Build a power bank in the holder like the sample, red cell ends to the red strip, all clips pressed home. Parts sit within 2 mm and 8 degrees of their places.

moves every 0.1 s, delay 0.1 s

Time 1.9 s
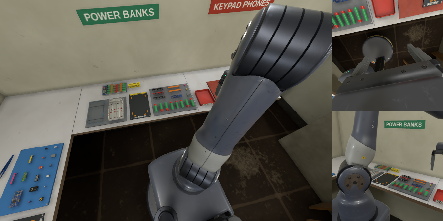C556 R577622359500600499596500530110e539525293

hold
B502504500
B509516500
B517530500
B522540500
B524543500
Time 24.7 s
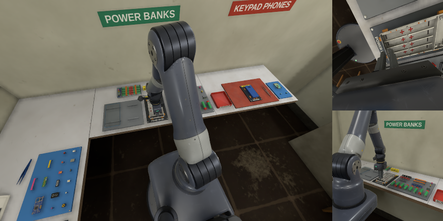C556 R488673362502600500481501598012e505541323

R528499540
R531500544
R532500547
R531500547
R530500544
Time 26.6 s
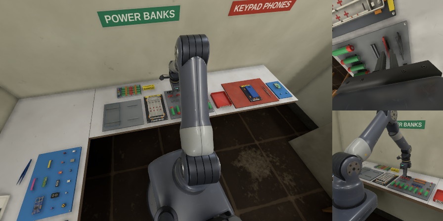C556 R515676402501600499481501598012e520557343

R501506500
R500505499
R500504499
R500502499500500500488
hold
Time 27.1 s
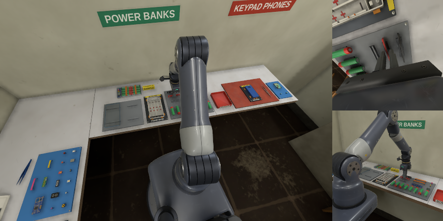C556 R515679402501600499482501598012e520559344

hold
hold
hold
R501496499
R500491499
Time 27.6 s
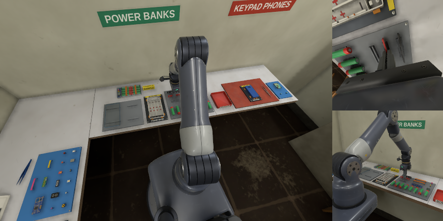C556 R515679402501600499482501598002e520558344

R496484496
R490481490
R479485481
R469493473
R461498467500499500500
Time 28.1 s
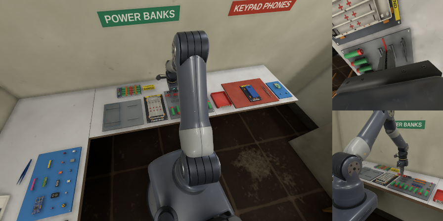C556 R506672395501600500482501598002e515551337

R457499464
R458499464
R460500466
R471501474
R481502483
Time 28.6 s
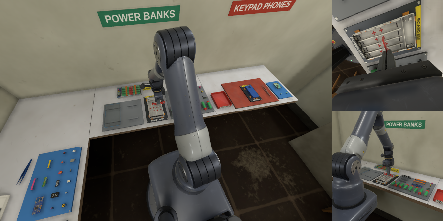C556 R485672378501600500481500598002e504546329

R491502492
R497501497
R500500499
hold
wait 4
R501503499
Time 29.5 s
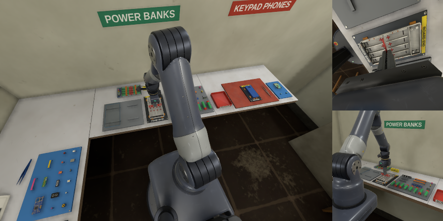C556 R482673376501600500481501598002e502546328

R501507499
R501508499
R501506499
R501504499
R501503499
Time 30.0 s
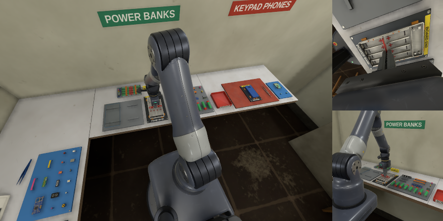C556 R483676375501600500481501598002e501548330

R501502500
R500501501
hold
hold
R500501500
R500503499
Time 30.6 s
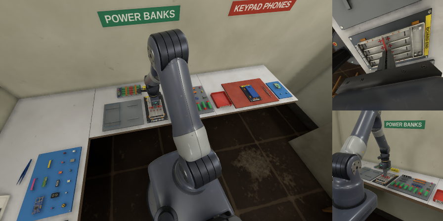C556 R482677376501600499481501598002e501549331

R500507499
R500511499
R500514499
R500515499
R500513499
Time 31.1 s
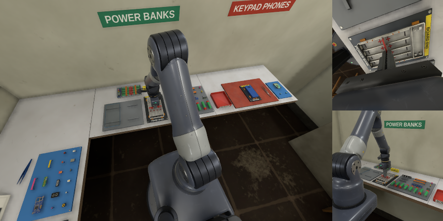C556 R482679376501600500481500598002e500551332

hold
R501503499
R501500499
hold
hold
